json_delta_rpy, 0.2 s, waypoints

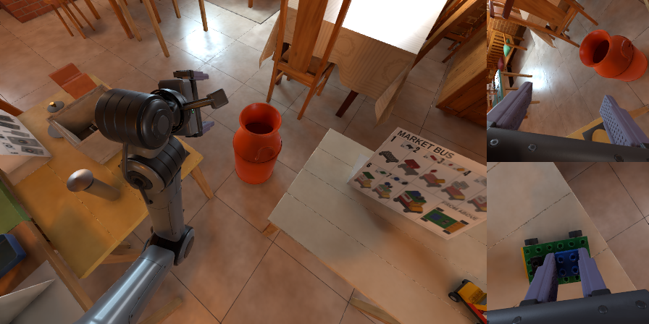R -9 -813 118, 15 -31 -94, -90 -44 0, 31. L 540 72 481, 74 -27 -61, -64 -3 -77, 94. Base. Camera 222 -4 800, 44 -2 -90, -5 -100 0

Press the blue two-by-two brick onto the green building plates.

{"right": {"position": {"x": 0.5, "y": 4.0, "z": -7.0}, "rotation": {"roll": 0.4, "pitch": 0.2, "yaw": 0.0}, "grip": 0.00}, "left": {"position": {"x": 0.1, "y": 1.5, "z": 0.4}, "rotation": {"roll": 0.1, "pitch": 0.0, "yaw": 0.0}}, "base": {"forward": -0.1, "left": 0.0, "turn_left": 0.0}}
